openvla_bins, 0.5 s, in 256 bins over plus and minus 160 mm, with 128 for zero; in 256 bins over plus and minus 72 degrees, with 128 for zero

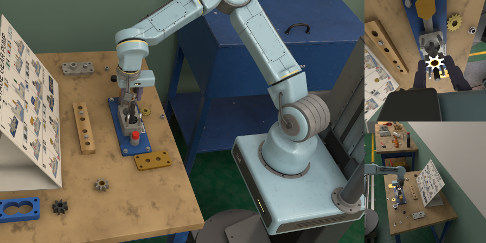R -170 -73 1418, -18 70 70, 94 -8 32, 36. Camera 1071, 17 -70 -69

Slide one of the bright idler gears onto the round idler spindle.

125 140 140 127 129 128 0
